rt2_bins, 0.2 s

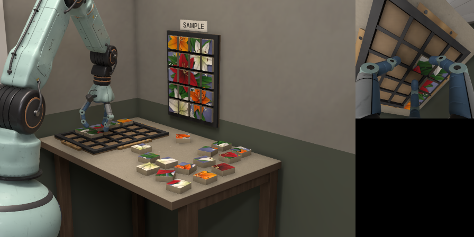R 378 256 59, -8 8 -99, -1 100 8, 68, tips 0 -42 147, 37 21 147, -36 21 146. Base. Camera -568 -1232 542, 64 72 -26, 75 -67 -1

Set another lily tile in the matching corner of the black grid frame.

0 128 87 137 119 127 128 132 128 128 128 128 128 128 128 128 128 128 128 128
